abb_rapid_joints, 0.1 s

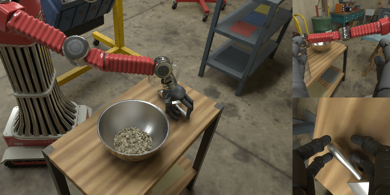R joints 72 27 -46 29 -144 61 21, 774 -497 29, 43 -27 -86, -82 29 -49, 33, tips 18 -25 146, 18 24 147, -18 24 147, -18 -24 147. L joints 60 20 -17 91 -61 86 -132, 499 44 416, -26 -96 -7, -97 26 0, 126, tips 18 74 147, 18 -74 147, -18 -74 147, -18 74 147. Torso joints 389. Camera 513 -1221 828, 10 72 -69, 100 -8 6
T_ROB_R: MoveAbsJ [72.1,26.8,-46.1,29.1,-143.9,60.6,20.9], vmax, fine, tool0;
T_ROB_R: g_MoveTo 32.7;
T_ROB_R: Set_thumb [18.4,-24.5,146.3];
T_ROB_R: Set_index [18.4,24.2,146.6];
T_ROB_R: Set_middle [-18.4,24.4,146.7];
T_ROB_R: Set_ring [-18.4,-24.2,146.6];
T_ROB_L: MoveAbsJ [60.1,19.8,-17.2,91.1,-60.8,86.3,-131.7], vmax, fine, tool0;
T_ROB_L: g_MoveTo 126.1;
T_ROB_L: Set_thumb [18.4,74.0,146.6];
T_ROB_L: Set_index [18.4,-74.1,146.5];
T_ROB_L: Set_middle [-18.4,-74.1,146.5];
T_ROB_L: Set_ring [-18.4,74.1,146.5];
Set_torso [389.2];

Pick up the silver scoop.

T_ROB_R: MoveAbsJ [71.6,27.9,-45.9,31.0,-143.0,61.1,19.5], vmax, fine, tool0;
T_ROB_R: g_MoveTo 33.4;
T_ROB_R: Set_index [18.4,24.5,146.7];
T_ROB_R: Set_middle [-18.4,24.5,146.7];
T_ROB_R: Set_ring [-18.4,-24.5,146.7];
